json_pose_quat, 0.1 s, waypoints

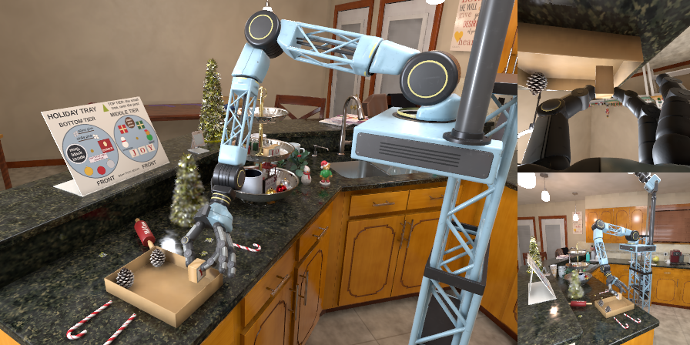R 516 431 88, -15 71 -69, -99 -16 4, 25, tips 0 -25 175, 30 97 175, 0 23 177, -30 95 176. Base. Camera -94 1044 681, 52 -78 -35, -83 -56 1
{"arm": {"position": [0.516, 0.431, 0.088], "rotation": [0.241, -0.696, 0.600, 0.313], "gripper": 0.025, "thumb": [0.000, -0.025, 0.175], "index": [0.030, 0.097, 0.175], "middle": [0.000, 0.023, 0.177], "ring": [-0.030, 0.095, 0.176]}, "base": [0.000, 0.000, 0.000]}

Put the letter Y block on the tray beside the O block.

{"arm": {"position": [0.513, 0.417, 0.118], "rotation": [0.240, -0.696, 0.600, 0.313], "gripper": 0.011, "thumb": [0.000, -0.018, 0.173], "index": [0.030, 0.095, 0.176], "middle": [0.000, 0.012, 0.174]}}
